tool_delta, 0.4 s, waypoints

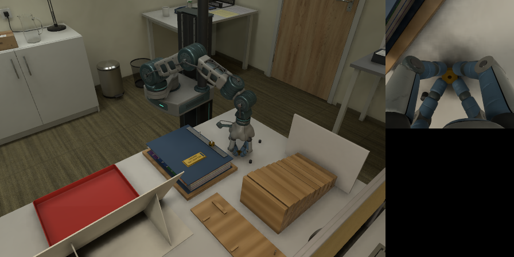R 202 828 953, 0 100 0, 80 0 60, 20, tips 0 -19 157, 20 0 157, 0 20 157, -20 0 157. Base. Camera 1597, 0 59 81, 100 1 0

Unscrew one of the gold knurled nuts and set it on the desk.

R500500500500500500526t500486500i514500500m500514500r486500500 B500500500
